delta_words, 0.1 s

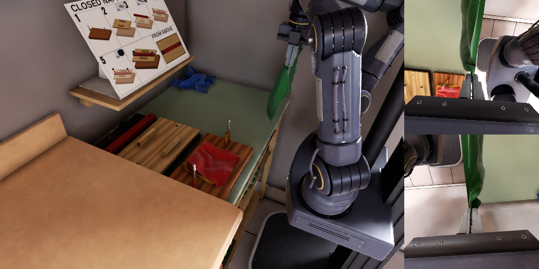R 410 360 1077, 0 100 9, -89 -4 45, 2. L 303 359 876, -3 100 1, 89 3 -45, 2. Base. Camera 680, 1 61 79, 100 -1 0

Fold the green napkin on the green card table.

R right 24 down 28 near 11 tipnear 1 tipright 2 close 1 L right 24 down 28 near 12 tipnear 1 tipright 1 close 1
